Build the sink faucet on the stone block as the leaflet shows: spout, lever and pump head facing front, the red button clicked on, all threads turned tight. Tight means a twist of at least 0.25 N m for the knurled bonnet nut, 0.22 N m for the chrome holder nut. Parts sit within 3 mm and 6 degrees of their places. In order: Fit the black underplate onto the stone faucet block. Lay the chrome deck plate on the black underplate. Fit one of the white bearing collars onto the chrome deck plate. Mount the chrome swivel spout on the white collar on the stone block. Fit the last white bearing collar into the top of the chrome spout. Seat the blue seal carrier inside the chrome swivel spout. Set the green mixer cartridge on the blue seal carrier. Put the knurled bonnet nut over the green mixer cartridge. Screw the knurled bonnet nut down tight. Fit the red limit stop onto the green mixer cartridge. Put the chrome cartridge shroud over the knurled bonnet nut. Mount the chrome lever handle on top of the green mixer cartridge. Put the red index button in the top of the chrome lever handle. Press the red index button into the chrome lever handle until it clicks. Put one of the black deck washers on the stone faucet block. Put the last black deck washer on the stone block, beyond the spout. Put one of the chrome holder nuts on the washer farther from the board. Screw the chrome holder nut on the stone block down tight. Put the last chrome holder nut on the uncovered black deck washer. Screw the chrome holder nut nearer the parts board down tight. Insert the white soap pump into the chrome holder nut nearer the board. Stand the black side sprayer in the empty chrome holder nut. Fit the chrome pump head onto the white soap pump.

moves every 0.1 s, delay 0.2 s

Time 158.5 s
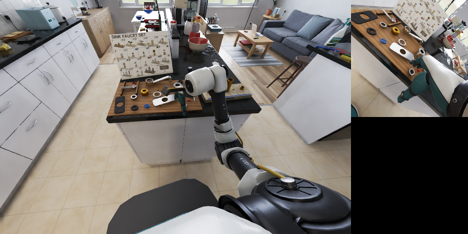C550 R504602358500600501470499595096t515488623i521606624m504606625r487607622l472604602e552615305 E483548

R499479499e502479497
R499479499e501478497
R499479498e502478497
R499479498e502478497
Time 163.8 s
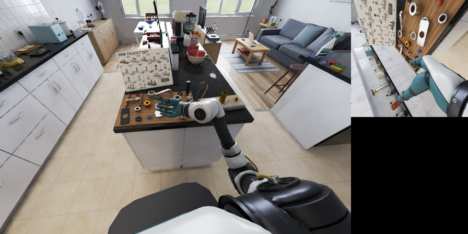C548 R478588356404483524498585553096t515488623i521606624m504606625r487607622l472604602e563624285 E483548

R505493498475507526500
R506494498474507527500
R507495499473506527500
R507496499472506528500
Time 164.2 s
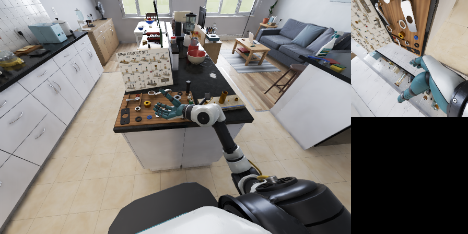C548 R481584357421460547466592520096t515488623i521606624m504606625r487607622l472604602e567625280 E483548

R508497499471505528500
R508498498471505528500
R509498498470504528500
R509499498470503529500
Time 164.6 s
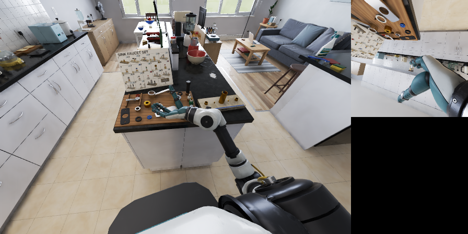C548 R484582357440456567436577494096t515488623i521606624m504606625r487607622l472604602e569626277 E483548

R509500498469503530500
R509501498469503530500
R509501498469502530500
R509501498469501530500
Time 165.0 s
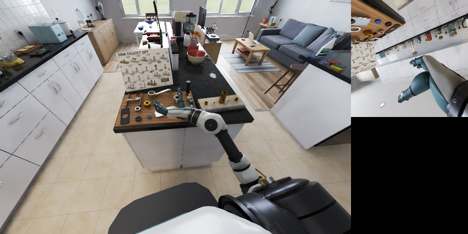C548 R490583358462472588409531471096t515488623i521606624m504606625r487607622l472604602e573625271 E483548

R509500498469501532500
R510500499468501533500
R511499499468500534500
R513497501467499537500
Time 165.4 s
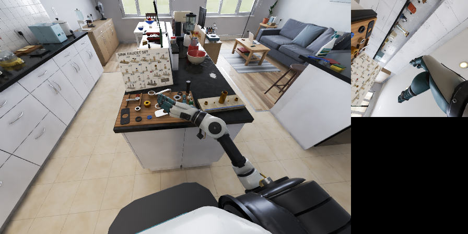C548 R494585358470495595406483469096t515488623i521606624m504606625r487607622l472604602e575625268 E483548

R517494504467500541500
R523492510467501543500
R528490517470503542500
R531491523475504536500
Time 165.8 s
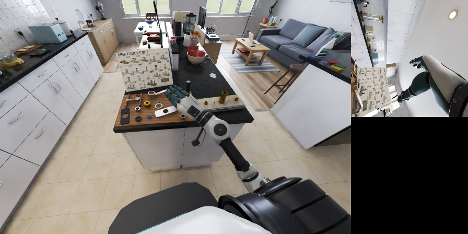C548 R500585358463523590431428490096t515488623i521606624m504606625r487607622l472604602e578624263 E483548

R531493527482506528500
R530496529486507521500
R529498530488508516500
R528501530489508512500
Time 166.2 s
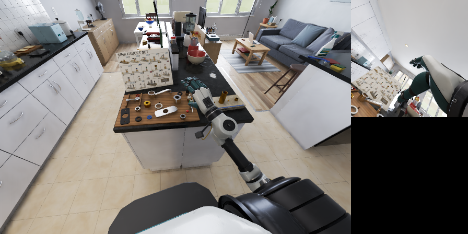C548 R512583366452533582476406524096t515488623i521606624m504606625r487607622l472604602e581623263 E483548

R526505529489508509500e502496511
R524508529489507507500e500497512
R521511527488506506500
R519514526488505505500
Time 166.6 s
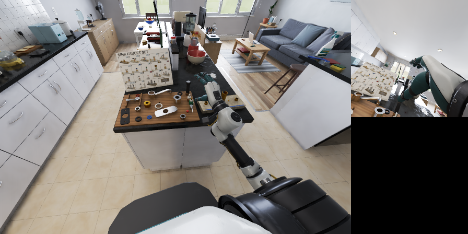C548 R525584378453537580498409541096t515488623i521606624m504606625r487607622l472604602e582621267 E483548

R516516524488504504500
R514519522487503503500
R510520519486502503500
R507522516486500503500
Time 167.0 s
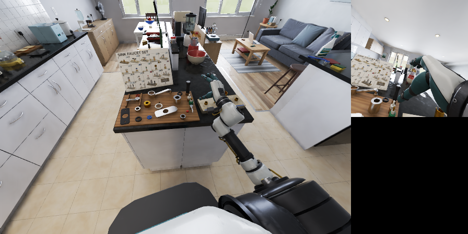C548 R534591388455547576508418556096t515488623i521606624m504606625r487607622l472604602e582620271 E483548

R505522513486499503500
R502522510486497502500
R499522507486496502500
R496521505486494502500
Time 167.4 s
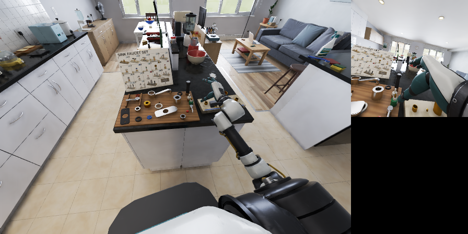C548 R537601395452559565512431571096t515488623i521606624m504606625r487607622l472604602e582619275 E483548

R494519502487493502500
R492518500488492502500
R489516497488491503500
R487513495489490503500
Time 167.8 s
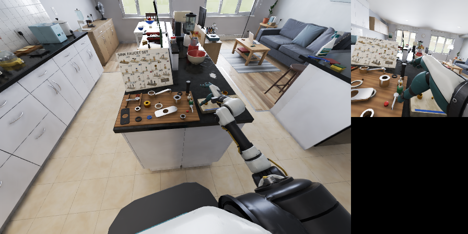C548 R536611397446568549508446584096t515488623i521606624m504606625r487607622l472604602e582617279 E483548

R486511494490489503500
R485510493491488502500
R483509491491487502500
R481507491492486502500
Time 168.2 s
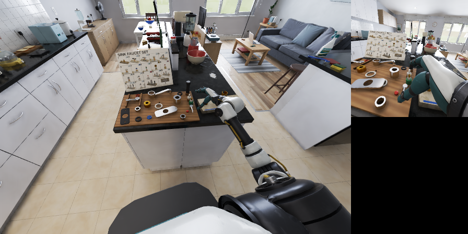C548 R530618394436572527496462592096t515488623i521606624m504606625r487607622l472604602e582615284 E483548

R478506491493484502500
R474506494495481501500
R472507497497481499500
R471507501498483497500
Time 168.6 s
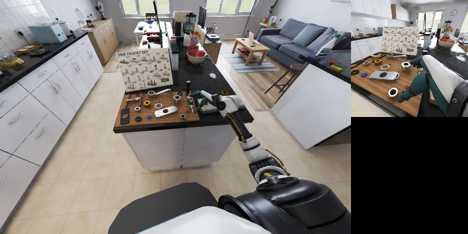C548 R524621390431572508480470593096t515488623i521606624m504606625r487607622l472604602e580614288 E483548

R470508503499485495500
R469508504500486494500
R468507503501486494500
R468505501501486493500
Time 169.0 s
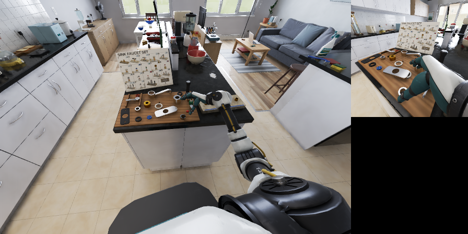C548 R512625390434574489457475587096t515488623i521606624m504606625r487607622l472604602e568615297 E483548

R468503499500486493500
R468502497500487494500
R467500495500487494500
R468498493500486494500
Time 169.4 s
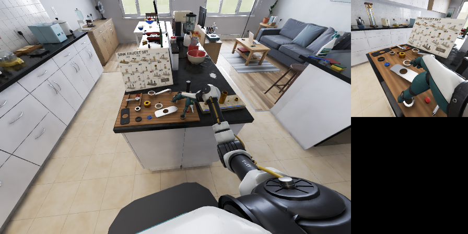C548 R500628390444580477438479576096t515488623i521606624m504606625r487607622l472604602e552613306 E483548

R469495492501486494500
R470494490501486495500
R471493489500486495500
R473492488500486495500
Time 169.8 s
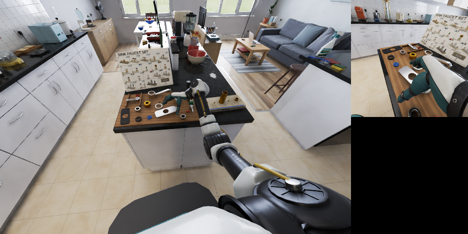C548 R488629388456584467423484562096t515488623i521606624m504606625r487607622l472604602e538609312 E483548

R474490488501487495500
R476490488501487496500
R478490487501488496500
R480490487500488496500
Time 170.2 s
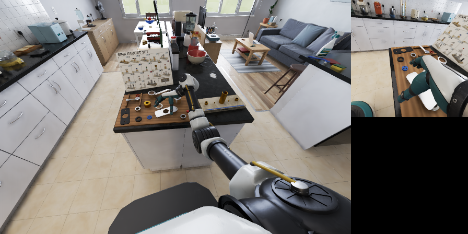C548 R477627383469586460412490546096t515488623i521606624m504606625r487607622l472604602e526603316 E483548

R482490488500489497500
R483489489500489497500
R486490489501491497500
R487491489501492497500
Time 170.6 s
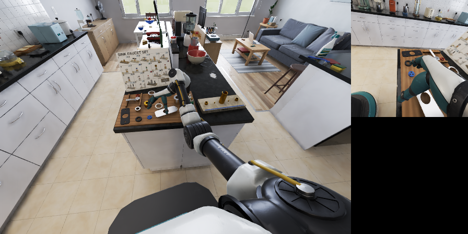C548 R470623379481588456405494530096t515488623i521606624m504606625r487607622l472604602e518598318 E483548

R489492490501492498500
R490492491500493498500
R492493493500494498500
R494494494500496498500
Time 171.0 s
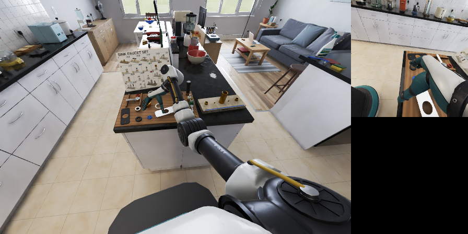C548 R465620375489589455402498518096t515488623i521606624m504606625r487607622l472604602e512594319 E483548

R496495495500497499500
R497495496501498500500
R497497497
R498498498500499500500
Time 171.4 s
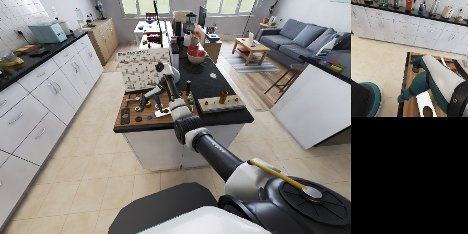C548 R463618373495589454401500512096t515488623i521606624m504606625r487607622l472604602e509591319 E483548

R499499498
hold
hold
hold
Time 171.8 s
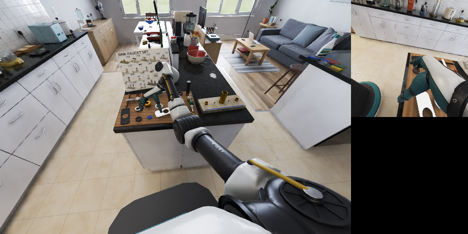C548 R462618372495589455401500510096t515488623i521606624m504606625r487607622l472604602e509590319 E483548

hold
R499498498
R499497497
hold
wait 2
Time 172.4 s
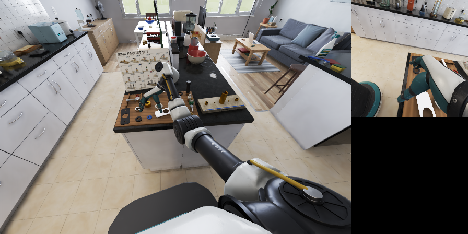C548 R462618372495589455401500510096t515488623i521606624m504606625r487607622l472604602e509591319 E483548

Rm500499500
Ri498500500m500485500r500492501l500499501
Ri496500500m500453485r500462496l502480507
Ri495500500m501445465r502437471l505448499
Rm502458453r502446450l507437471
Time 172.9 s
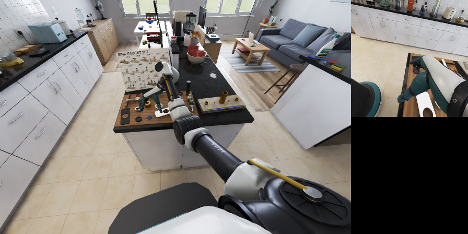C548 R462618372495589455401500510096t515488623i520606624m504597625r488602622l472603603e509591319 E483548

Ri498500500m502482464r502473451l505458452
Rr501495472
Rl500500484
Rl501500498
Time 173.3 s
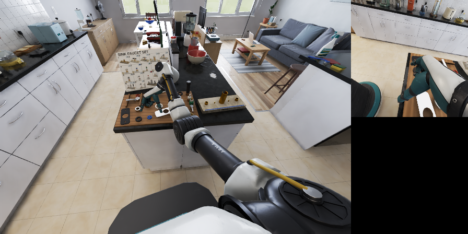C548 R462618372495589455401500510071t515488623i516604624m506545577r489540572l479537570e509591319 E483548

Rm500500499r500500499l501500498 B502499502
B508497510
B516495520
B525493530
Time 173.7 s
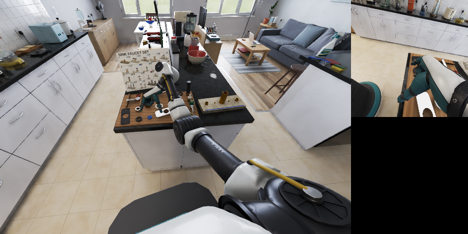C548 R462617373495589455401500510072t515488623i516606624m506544574r490540567l479538561e509591320 E483548

R498500503l500500499 B533491539
B538489546
B541489550
B541489551
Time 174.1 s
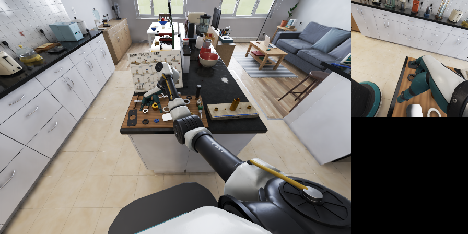C548 R462617373495589455401500510072t515488623i516606624m506544574r490540566l479539560e510591318 E483548

B541489550
B538489547
B534490541
B528492534
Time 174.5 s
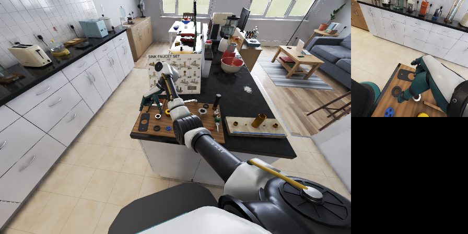C548 R462618372495589455401500510072t515488623i516606624m506544574r490540566l479539560e510591316 E483548

B520494524
B511497514
hold
hold
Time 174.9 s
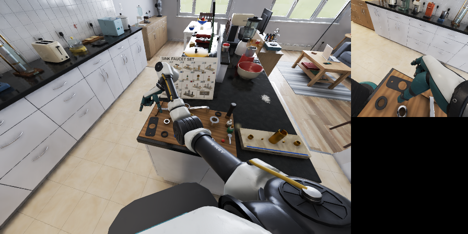C548 R462618371495589454401500510072t515488623i516606624m506544574r490540566l479539560e509591316 E483548

hold
hold
R500500502
hold
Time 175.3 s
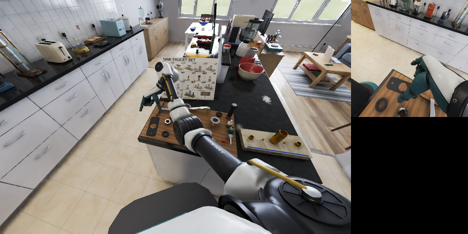C548 R462617372495589455401500510072t515488623i516606624m506544574r490540566l479539560e509591319 E483548

hold
hold
hold
hold
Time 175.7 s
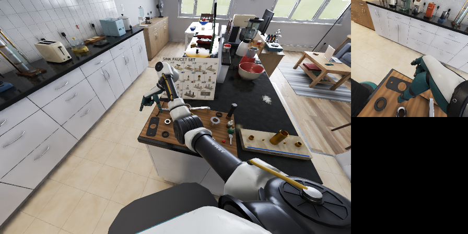C548 R462618372495589455401500510072t515488623i516606624m506544574r490540566l479539560e509591319 E483548

hold
R499509498t500510501i500490501
R498521498t500512501i500489501
R496533497t500513501i500486501
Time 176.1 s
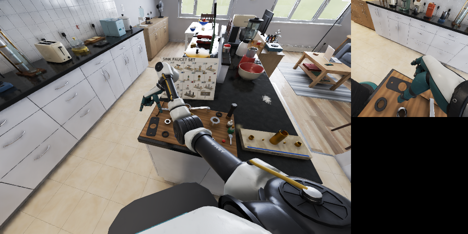C548 R462618372495589455401500510071t515488623i516605624m506544574r490540566l479539560e509591319 E483548

R496537497t500512500i500487500
R497534496t500504501i500495501
R498524497t500514500i500486500m500500498r500501498l500501498
R498512498t500504500i500497500m500499500r500501500l500501500
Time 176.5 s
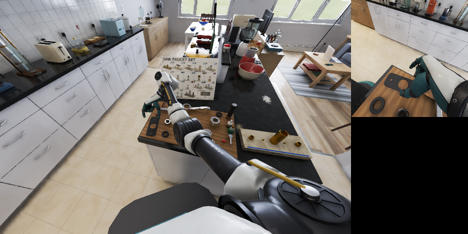C548 R461632371495589454400500510046t515504624i516587625m506544574r490540566l479539560e509593318 E483548

Rt500501499m500500501
Rt500499500m500500501r500500501
hold
hold
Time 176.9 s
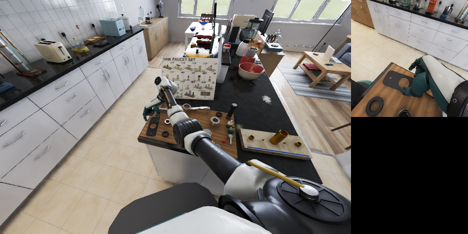C548 R461637371495589455401500510039t515509624i516582626m506543574r490541566l478540560e508594317 E483548

R501508499501499499500t500501500
R502518500501498499500
R501522500
R500519500
R500515499
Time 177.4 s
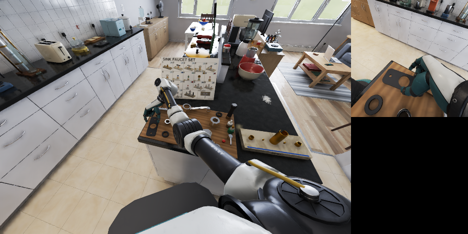C548 R461640371496589455400500509038t515510625i516583625m506544574r490540566l478540560e508593318 E483548

R500510498
R499505498
Ri499500500
Rt498500500
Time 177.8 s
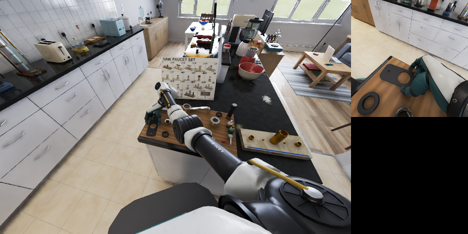C548 R461647372496589455400500508038t516510625i516583625m506544574r490540566l478540560e508590319 E483548

R500504497
hold
Rt497501500i498501500
R500503497
R500502497t497501499
R500501498t497501499
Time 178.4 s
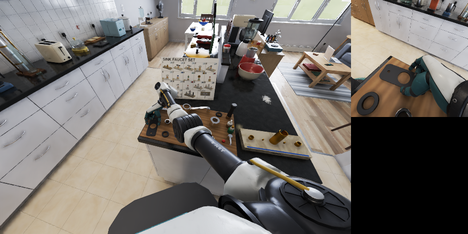C548 R461647372497590456400500508038t516510625i516583625m506544574r490540566l478540560e508589320 E483548

hold
Ri499501500
hold
hold
Rt500506501i500495500
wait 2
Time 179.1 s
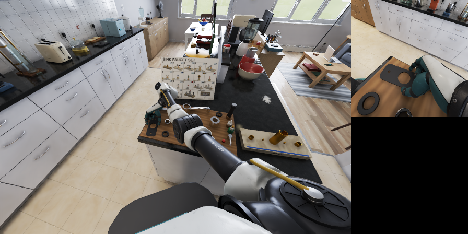C548 R461647372496589455400500508038t515510624i515583625m506544574r490540566l478540560e508590320 E483548

Ri500495500
R499501497t499502500i500497500
Rt499506499i500492499m500500498r500500498l501500498
Rt499507499i500493499m500500497r500500497
Rt499508499i500493499m500500497l500500497
Rt499508499i500492499m500500497r500500497
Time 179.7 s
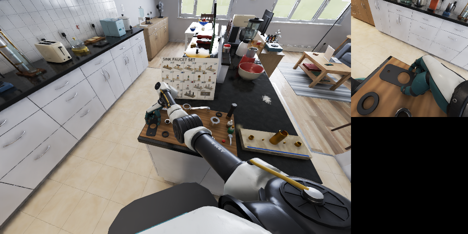C548 R461647372496589455400500508033t516513625i515578625m506544573r490540565l479540559e508590320 E483548

Rt500509499i501491499l500500498
Rt499510499i501490499m500500497r500501498
R500500497t499510499i501490499r500501498l500501498
R502490497t499511499i501489499m500500498r500501498
R507479498499501500500t499512498i501488498m500500498r500501498l500501498
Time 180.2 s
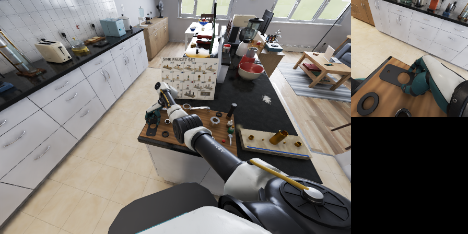C548 R461647372496590456400500508027t517517624i515574625m506544569r490541562l479540556e508590320 E483548

R520471500500504500500t500513498i501487498r500501498
R534469501500507500500t501515497i501486497m500501498
R544470501500508500500
R547471502499509500500t501517497i502484496m500501498r500500498l500500498
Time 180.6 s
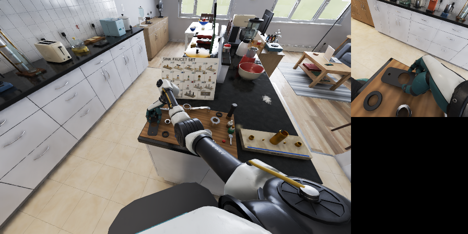C548 R465640372495589455401500511026t515517624i515574625m506544567r490542559l478541554e511595317 E483548

R550478502499510500500t501518497i502482496m500500498
R552487503499510500500
R553495502499510500500
R550498502500510500500t501516497i501484497m500500499r499501499l500501499
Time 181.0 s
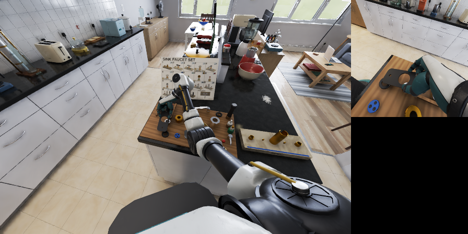C548 R486629374489589457403500525027t515517624i515574625m506545564r490542557l478541552e529606315 E483548

R540498501500508500500t501510498i501491498
R530498501500505500500t501507499i501493499
R515498501499503500500
Rt501509499i501492499
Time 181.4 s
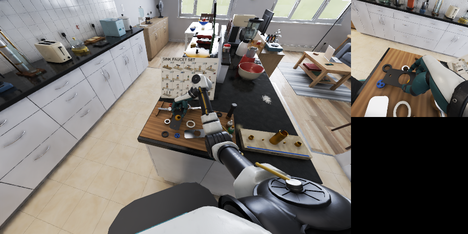C548 R503629375484589458407500536027t515517624i515574625m506545563r490543556l478542551e542609313 E483548

Rt501511498i501490498
R499498498t501513498i501488498
Rt501515497i501486497
Rt501518497i502483496 B499501497
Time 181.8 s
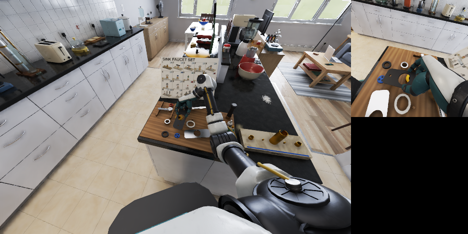C548 R507629375483589458408500539026t515518624i516574625m506545563r489543556l478542551e546608313 E483548

Rt501519496i502482495 B495502485
B488505468
B483508453
R500496495501500500500 B479511442
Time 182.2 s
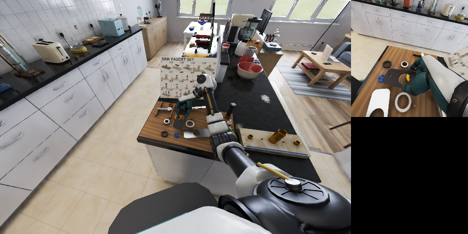C548 R507629375483589458408500539026t515518624i516574625m506545563r489543556l478542551e546608311 E483548

B476512436
R498499499 B476512435
B478511439
B482509449
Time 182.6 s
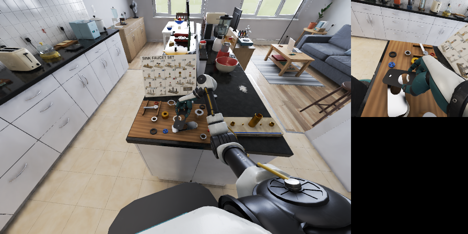C548 R507628375483589458408500539026t515518624i516574625m506545563r489543556l478542551e546609312 E483548

B487506463
B493503481
hold
hold
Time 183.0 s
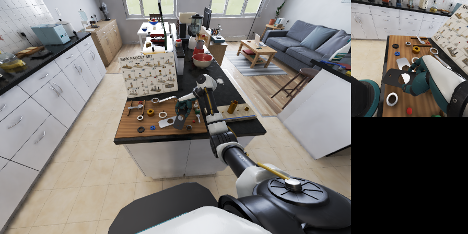C548 R507628376483589459408500539026t515518624i516574625m506545563r489543556l478542551e546609314 E483548

hold
hold
hold
hold
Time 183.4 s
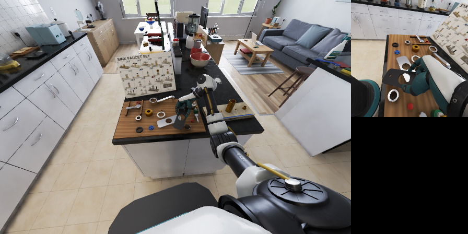C548 R507629375483589458408500539026t515518624i516574625m506545563r489543556l478542551e546608312 E483548

hold
hold
hold
hold
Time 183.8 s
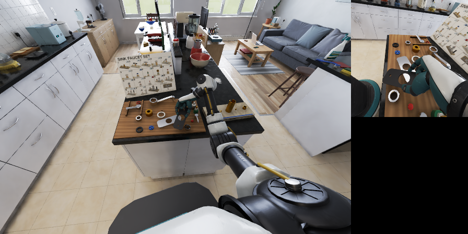C548 R507629375483589458408500539026t515518624i516574625m506545563r489543556l478542551e546609313 E483548

hold
E490496
E465487
E436475
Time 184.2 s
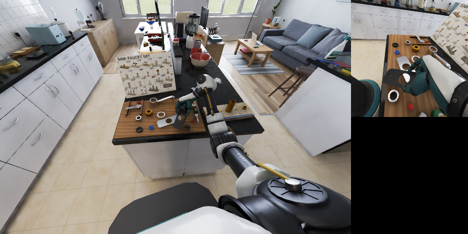C548 R507629375483589458408500539026t515518624i516574625m506545563r489543556l478542551e546609312 E482548

E416468
E416468
E439477
hold
